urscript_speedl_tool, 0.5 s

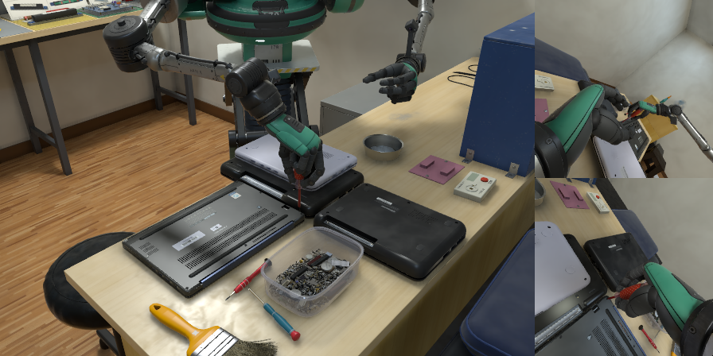R 53 483 806, -4 100 -2, 95 3 -31, 9, tips 16 33 124, 24 57 125, 6 58 124, -10 43 56, -22 41 51. L 239 377 1041, -89 2 -46, -46 3 89, 42, tips 15 -18 124, 23 -75 126, 6 -75 125, -10 -40 66, -21 -39 60. Base. Camera 584, -1 51 86, 100 2 0

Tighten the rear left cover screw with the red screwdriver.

speedl(in_tool([0.001, 0.002, 0.000, -0.03, -0.04, -1.12]), a=5) # right
rq_move(253) # right
set_thumb([0.000, 0.000, 0.000]) # right
set_index([0.000, 0.000, 0.000]) # right
set_middle([0.000, 0.000, 0.000]) # right
set_ring([0.000, 0.000, 0.000]) # right
set_little([0.000, 0.000, 0.000]) # right
speedl(in_tool([0.000, 0.000, 0.000, 0.00, 0.00, 0.00]), a=5) # left
rq_move(143) # left
set_thumb([0.000, 0.000, 0.000]) # left
set_index([0.000, 0.000, 0.000]) # left
set_middle([0.000, 0.000, 0.000]) # left
set_ring([0.000, 0.000, 0.000]) # left
set_little([0.000, 0.000, 0.000]) # left
set_base([0.000, 0.000, 0.000])
